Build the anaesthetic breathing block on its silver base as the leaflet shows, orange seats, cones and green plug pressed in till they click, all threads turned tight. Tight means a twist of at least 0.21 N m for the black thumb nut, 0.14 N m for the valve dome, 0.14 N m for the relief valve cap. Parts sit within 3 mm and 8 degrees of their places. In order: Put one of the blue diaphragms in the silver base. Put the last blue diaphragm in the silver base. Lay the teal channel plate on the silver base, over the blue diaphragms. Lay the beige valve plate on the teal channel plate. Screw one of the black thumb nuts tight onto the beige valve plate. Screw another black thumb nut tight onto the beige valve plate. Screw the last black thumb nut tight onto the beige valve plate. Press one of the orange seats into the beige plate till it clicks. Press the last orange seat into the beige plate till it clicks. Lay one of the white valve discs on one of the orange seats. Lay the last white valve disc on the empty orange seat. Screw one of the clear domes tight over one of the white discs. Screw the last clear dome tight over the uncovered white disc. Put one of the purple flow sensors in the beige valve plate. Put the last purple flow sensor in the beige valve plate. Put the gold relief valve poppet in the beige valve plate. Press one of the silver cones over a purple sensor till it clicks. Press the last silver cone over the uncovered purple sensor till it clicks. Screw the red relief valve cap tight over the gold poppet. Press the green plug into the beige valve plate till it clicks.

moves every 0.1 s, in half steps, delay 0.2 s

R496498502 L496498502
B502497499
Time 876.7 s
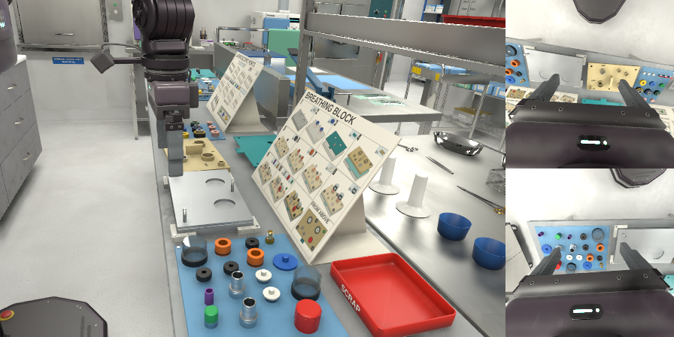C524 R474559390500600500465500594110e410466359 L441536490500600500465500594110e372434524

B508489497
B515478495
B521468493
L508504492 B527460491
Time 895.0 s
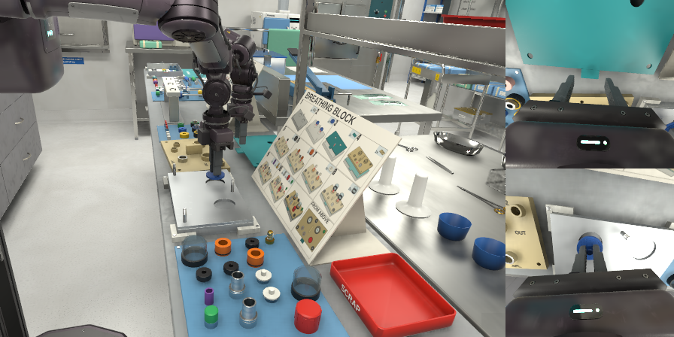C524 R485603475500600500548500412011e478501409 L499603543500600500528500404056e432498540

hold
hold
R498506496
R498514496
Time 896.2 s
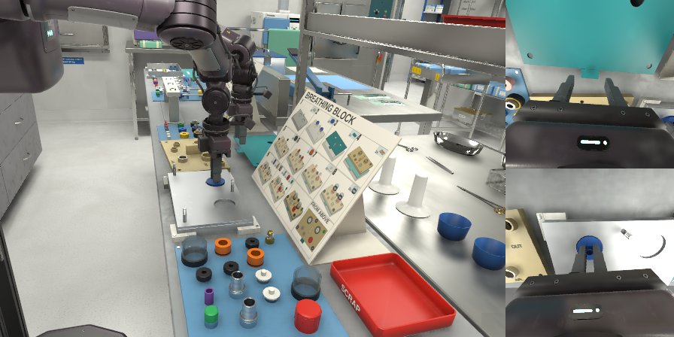C524 R486608475500600500526500404011e477504409 L499603543500600500528500404056e432498540

R498500496500558500500
hold
R498498498500502500500
hold
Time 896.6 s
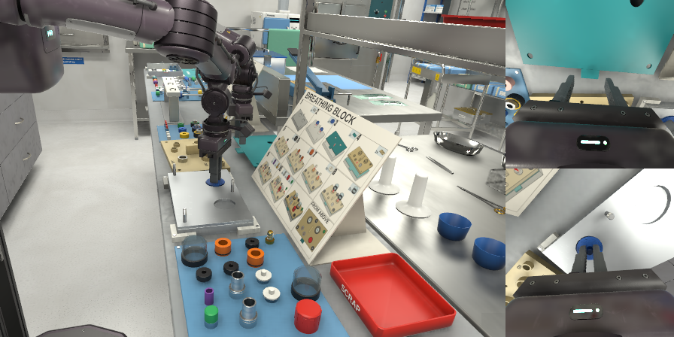C524 R485608475500600500473500404011e477509408 L499603543500600500528500404056e432498540

hold
R498504498
R500506498500500500510
R500504496
R498500496
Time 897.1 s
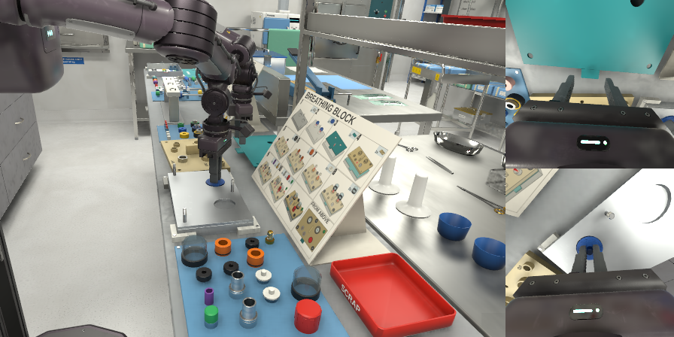C524 R485609475500600500472500404011e477510408 L499603543500600500528500404056e432498540

hold
hold
hold
hold
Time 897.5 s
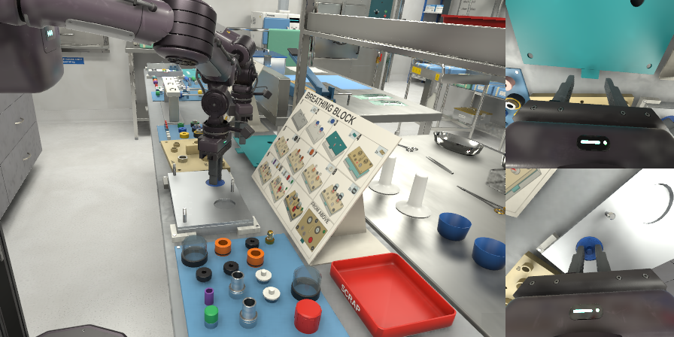C524 R485609475500600500472500404021e477510408 L499603543500600500528500404056e432498540

hold
R498482498
R500462494
R505440476502498500500
R508432454500496500500e520440455
R517456421500494500500e524428443
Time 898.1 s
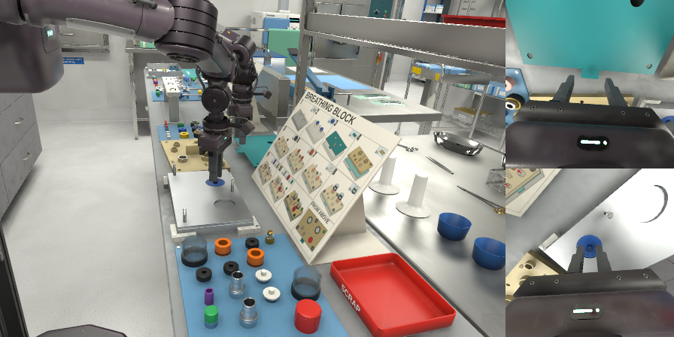C524 R486605475500600500472500404021e478508407 L499603543500600500528500404056e432498540

R523488393500490500500e520452417
R525502383500490502500
R527504383500490502500
R525506383500490500500
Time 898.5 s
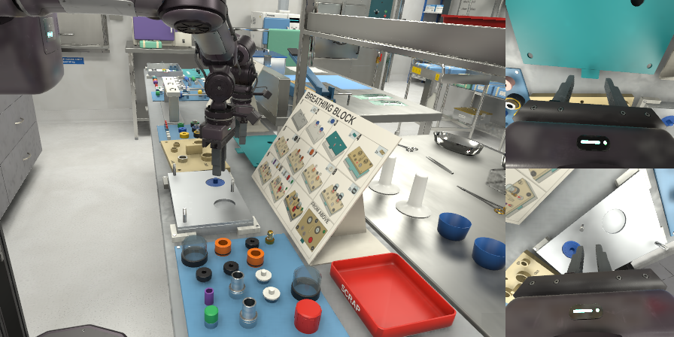C524 R489596459501600500477500403021e482496392 L499603543500600500528500404056e432498540

R525504385500490500505
R525502385498490500500
R525504385498490500500
R527504385500490500500
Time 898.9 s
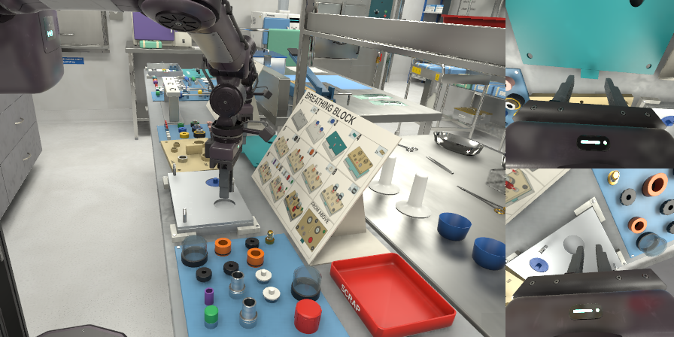C524 R496597433500600500485500401021e482493368 L499603543500600500528500404056e432498540

R527504385500490500500
R525504385500490500500
R525504385500490500500
R527504387500490500500
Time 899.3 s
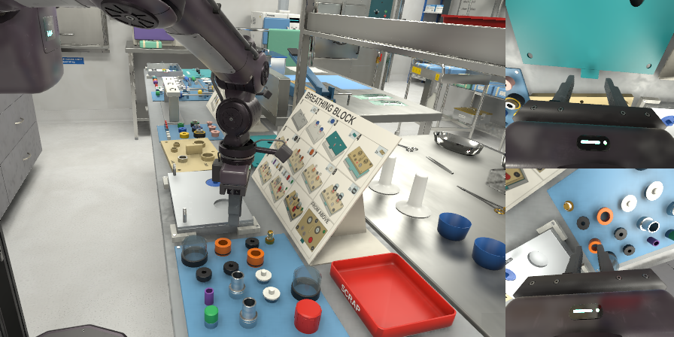C524 R502599407500600500493500400026e475492348 L499603543500600500528500404056e432498540

R525504387498490500500
R525504385498490500500
R525504385500490500500
R527502387500490498500e469512467
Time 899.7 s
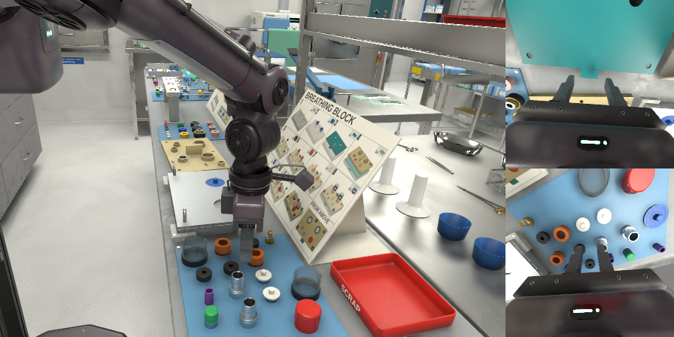C524 R508600382500600500500500400026e466492333 L499603543500600500528500404056e432498540

R525504391498490498500e475518475
R518516409498492500500
R513528435500494500500
R509528468
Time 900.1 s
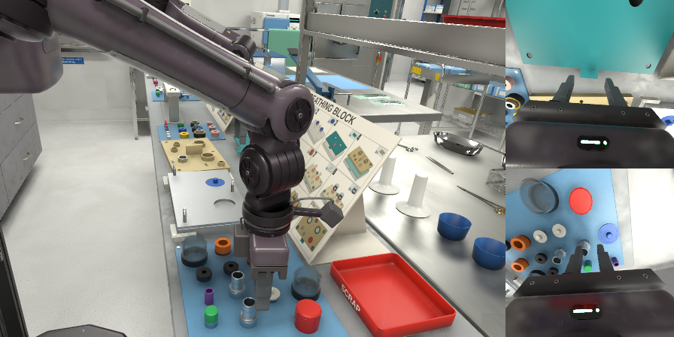C524 R514601359500600500507500400026e457495325 L499603543500600500528500404056e432498540

R500524492
hold
R496500502
hold
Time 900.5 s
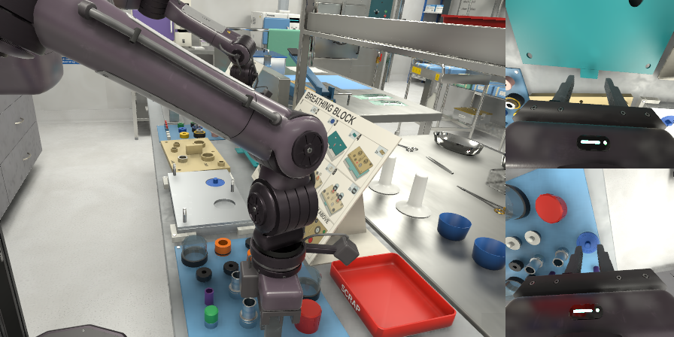C524 R516607347500600500511500401026e457497325 L499603543500600500528500404056e432498540

hold
hold
R498498502
R498498504
R496498506
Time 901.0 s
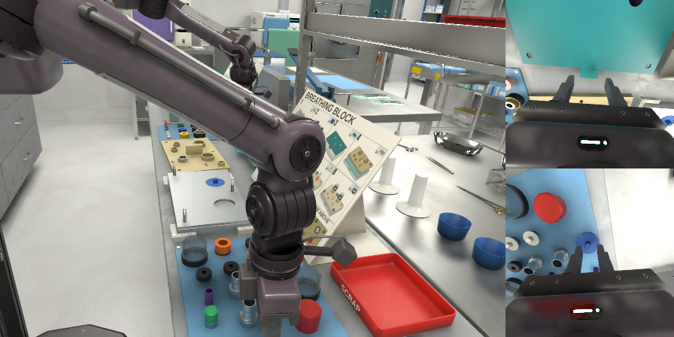C524 R516608347500600500511500401026e457497325 L499603543500600500528500404056e432498540

hold
hold
hold
R496510502
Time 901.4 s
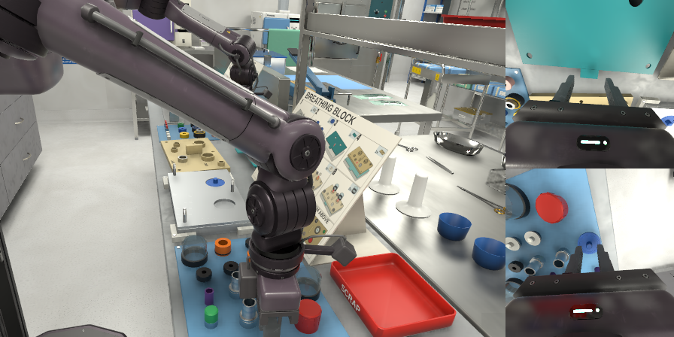C524 R516608348500600500511500401026e457497325 L499603543500600500528500404056e432498540

R496522504
R498526502
R498520500
R496510500
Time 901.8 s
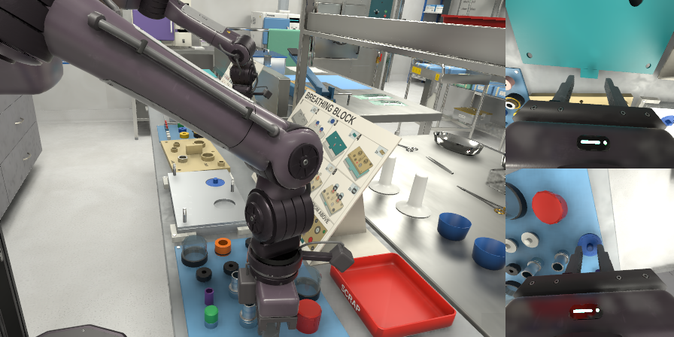C524 R516611348500600500511500401026e458498326 L499603543500600500528500404056e432498540

hold
hold
R498498502500500500473
R498498502
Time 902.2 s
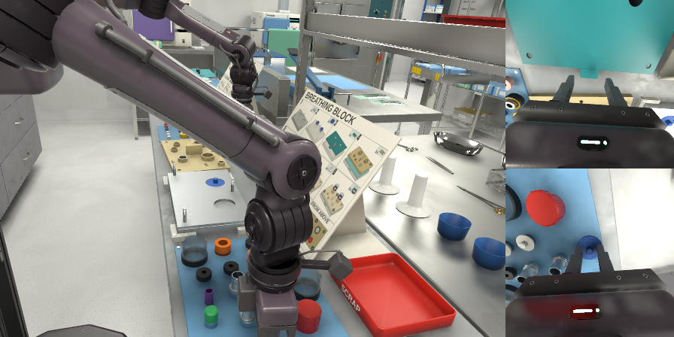C524 R516614348500600500511500401026e459499327 L499603543500600500528500404056e432498540

hold
hold
hold
hold
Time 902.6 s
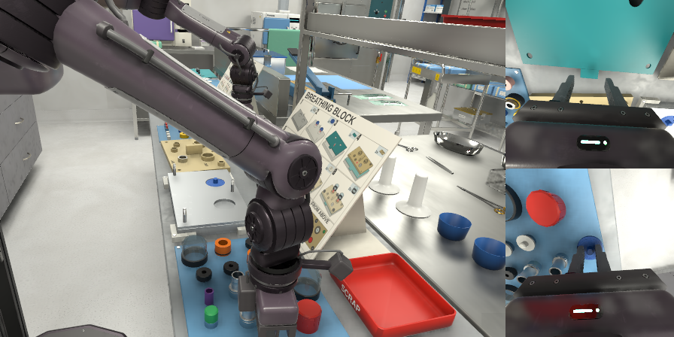C524 R516614348500600500511500401013e459499327 L499603543500600500528500404056e432498540

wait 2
R498482500
R498462502
R495436514500498500500
R489422531500496500500
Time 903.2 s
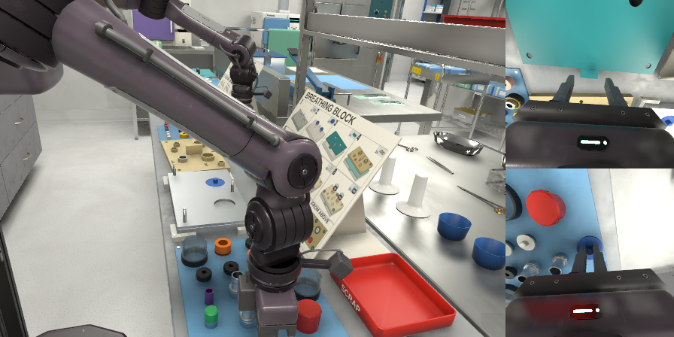C524 R516613348500600500511500401011e459499326 L499603543500600500528500404056e432498540

R483444565500492500500
R474476597498488500500
R473494613498488500500e540492536
R473498615500488502500e548492548
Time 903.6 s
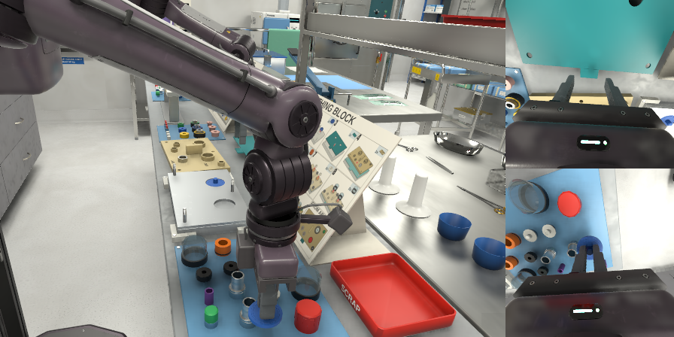C524 R514599355500600501514501401011e456495324 L499603543500600500528500404056e432498540

R473498611500488500500
R471498611502488500500
R469498611502486500500
R471498611500486500500
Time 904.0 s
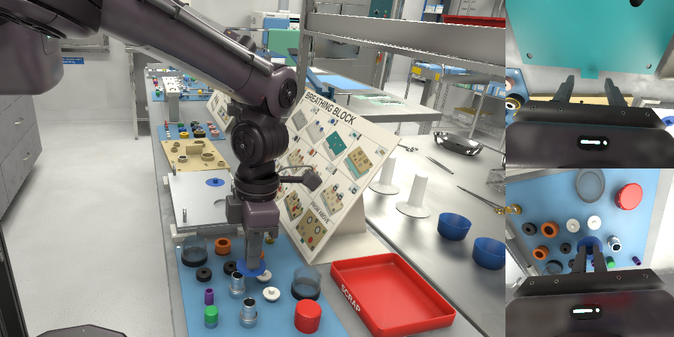C524 R509599381500600499524499403011e465494332 L499603543499600500528500404056e432498540

R473498611500488500500
R473498611500488500500e544502584
R473498611502486500500e538500588
R473498609502486500500
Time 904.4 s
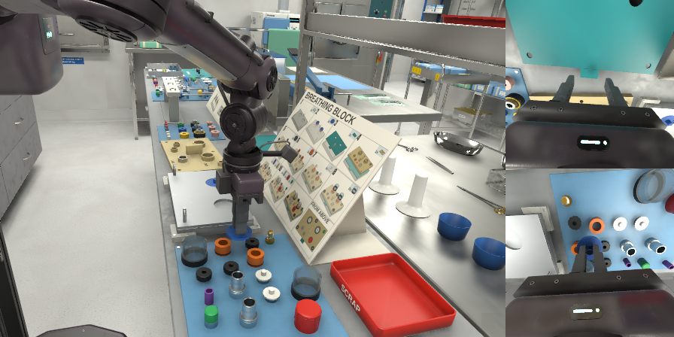C524 R503599405500600499533499406011e474495346 L499603543500600500528500404056e432498540

R471498609500488500500
R473500607500488500500
R476504593500490500500
R481508571502492500500
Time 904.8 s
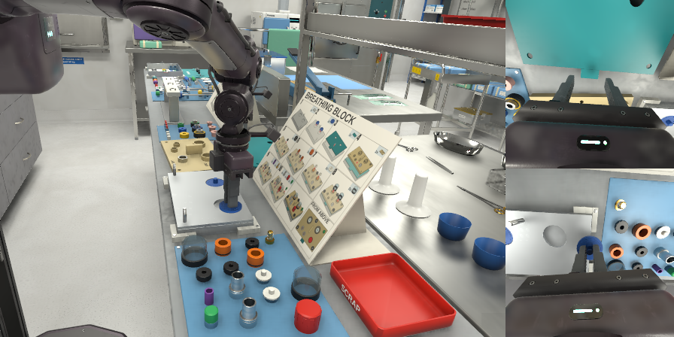C524 R497599430500600500543500410011e482496366 L499603543500600500528500404056e432498540

R488516539
R496518508
R500512496500500498500
hold
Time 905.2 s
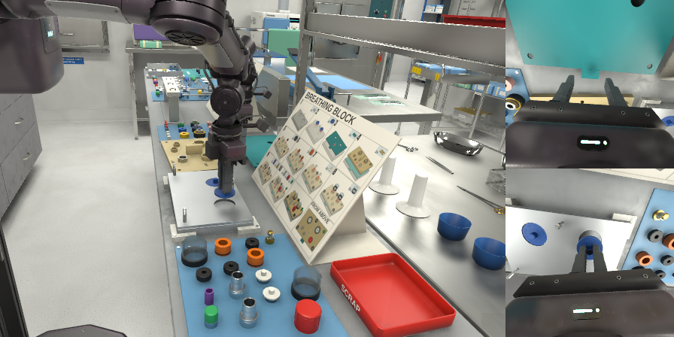C524 R493601447500600500548500412011e483499381 L499603544500600500528500404056e432498540

hold
hold
hold
hold
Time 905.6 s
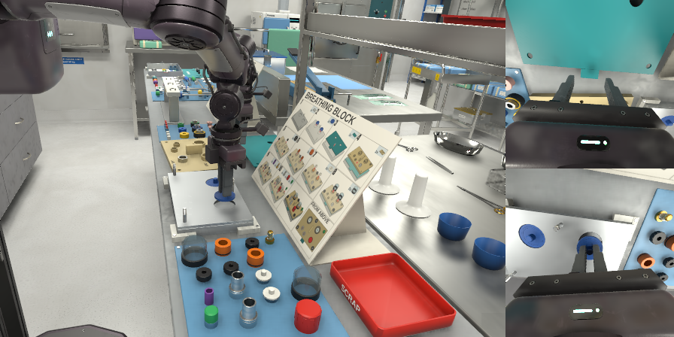C524 R494603447500600500548500412011e483500381 L499603543500600500528500404056e432498540

R498498494
R498498492
hold
hold
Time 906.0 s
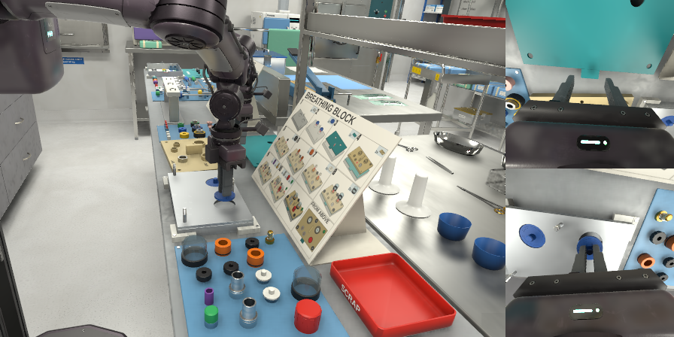C524 R494603447500600500548500412011e483500381 L499603543500600500528500404056e432498540

hold
R498508500
R500516500
R500518498
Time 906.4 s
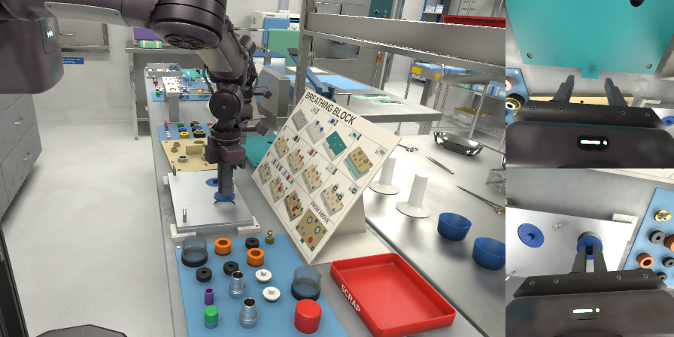C524 R494603446500600500548500412011e483500381 L499603543500600500528500404056e432498540

R498514498
R498510498
R498506498500506500500
R498504498500542500500
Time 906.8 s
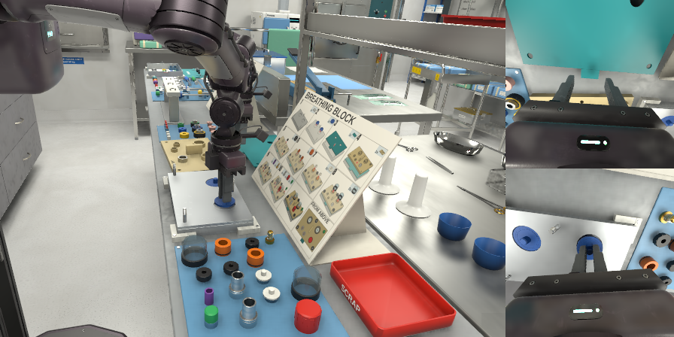C524 R494607446500600500548500412011e483502382 L499603543500600500528500404056e432498540

R498502498502582500500e498522496
R498502496502600500500
R498502498500594500500
R498500496500558500500
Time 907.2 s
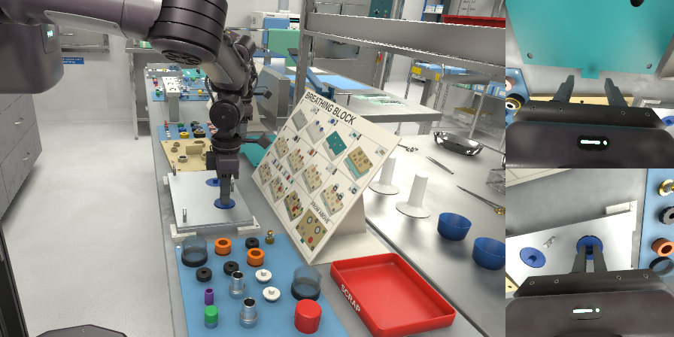C524 R494608446500600500508500400011e482505381 L499603543500600500528500404056e432498540

R498498498500518500500
hold
R498498500500500500500
hold
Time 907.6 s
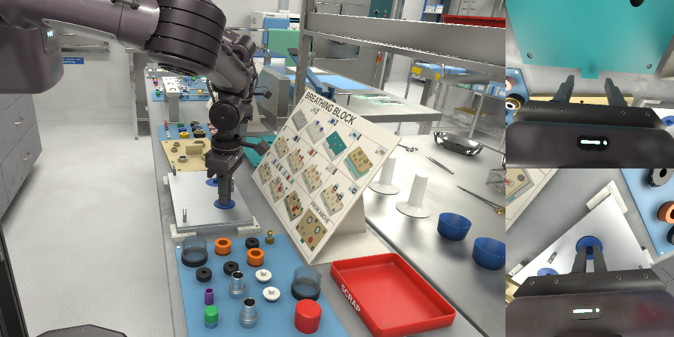C524 R494608446500600500472500404011e482509379 L499603543500600500528500404056e432498540

R498500498
R498504498
R498506498500500500510
R498504498
hold
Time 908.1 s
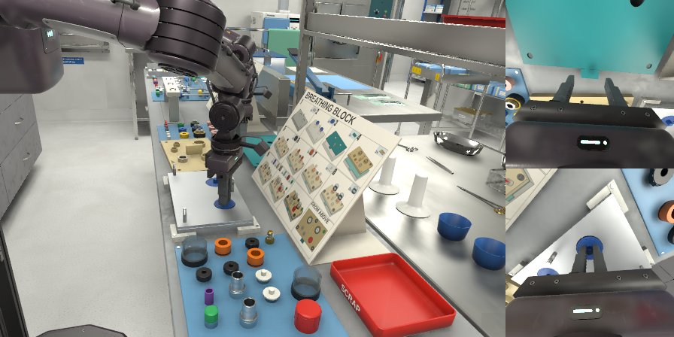C524 R494609446500600500472500404011e482509380 L499603543500600500528500404056e432498540

hold
hold
hold
hold
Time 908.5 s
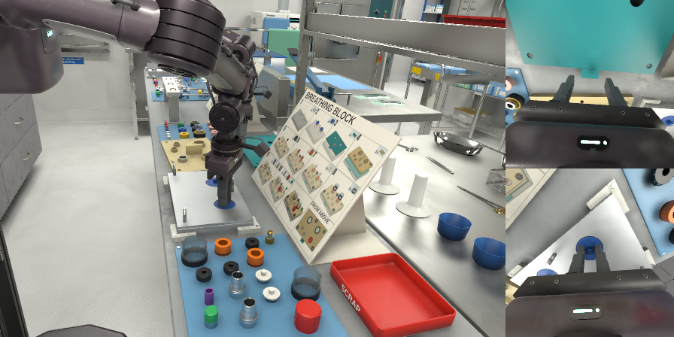C524 R494609446500600500472500404021e482510380 L499603543500600500528500404056e432498540

hold
R498484496
R498470490500496500500
R497464470500482500500
R494466446500464500500
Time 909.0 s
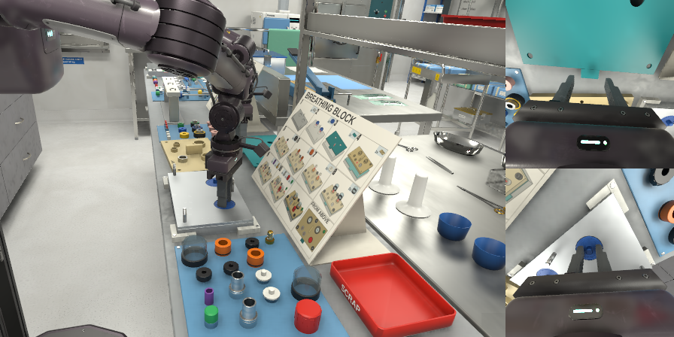C524 R494608446500600500472500404021e482509379 L499603543500600500528500404056e432498540

R492474416500446500500
R489486396500434500520e486466413
R489492390500430500500e478468409
R489492390500428500500e470474411
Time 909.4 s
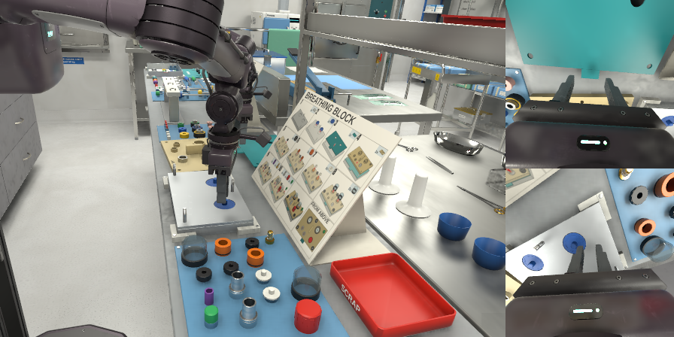C524 R493601435500600500498500400021e481503368 L499603543500600500528500404056e432498540

R489492390500428500500e462476414
R489492390500428500500
R489492396500430502500
R490492404498434502500
